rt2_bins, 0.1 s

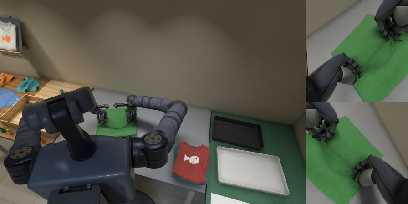R 522 -100 29, -44 2 -90, 88 21 -42, 0, tips 18 42 123, 22 58 127, 4 53 125, -13 49 122, -28 52 109. L 528 76 28, -44 0 -90, -87 28 42, 1, tips 17 -42 122, 20 -59 125, 4 -57 125, -13 -51 122, -28 -54 109. Base. Camera -252 -196 1020, 69 -7 -72, -11 -99 -2

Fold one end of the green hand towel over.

0 128 128 128 128 128 128 255 128 128 128 128 129 128 128 128 128 128 129 128 128 128 128 128 128 128 128 129 128 255 128 129 129 128 128 128 128 128 128 128 127 128 128 127 128 128 128 128
